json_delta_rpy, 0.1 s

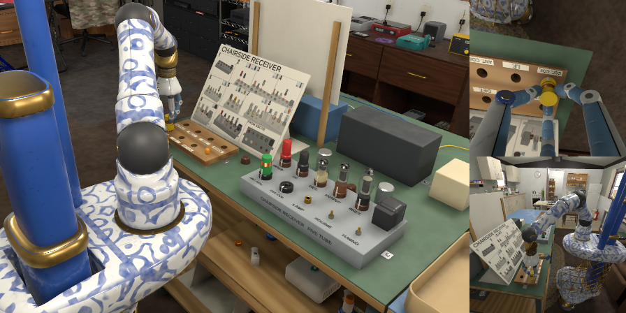R 411 454 872, 0 -1 -100, 36 93 -1, 23, tips 0 -19 146, 18 11 146, -16 9 146. Base. Camera -355 -711 1528, 59 63 -51, 74 -67 3

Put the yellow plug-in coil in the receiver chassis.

{"arm": {"position": {"x": 0.1, "y": -5.0, "z": 13.5}, "grip": 0.05}}
